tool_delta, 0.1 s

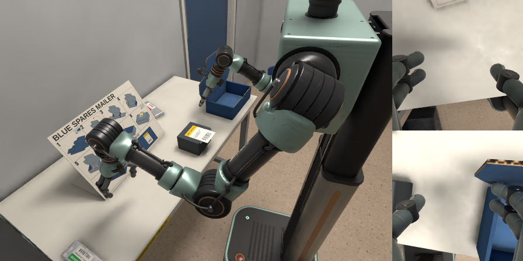R 4 608 964, -38 91 13, 33 0 95, 79, tips 0 -48 146, 12 47 147, -12 47 147. L -284 614 479, -12 98 12, 69 0 73, 78, tips 0 49 145, 12 -47 147, -12 -47 146. Base. Camera 750, -4 64 76, 100 6 0

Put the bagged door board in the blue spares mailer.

R500500500500500500501t500500500i500500500m500500500 L500500500500500500501t500500500i500500500m500500500 B504503505
